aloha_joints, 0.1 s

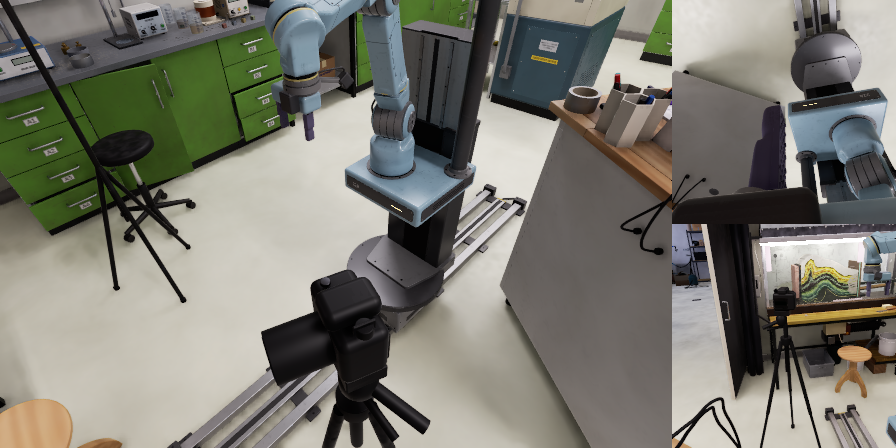R joints -20 16 -2 80 -31 101 -13, 510 153 1193, 0 0 -100, 0 -100 0, 72. Torso joints 489. Base. Camera 918 706 1565, -48 -57 -67, -73 68 -6
[-0.351, 0.279, -0.031, 1.393, -0.540, 1.771, -0.229, 1.00, 0.489, 0.000, 0.000, 0.000]

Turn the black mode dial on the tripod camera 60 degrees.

[-0.351, 0.279, -0.031, 1.406, -0.531, 1.753, -0.221, 1.00, 0.513, 0.000, 0.000, 0.000]
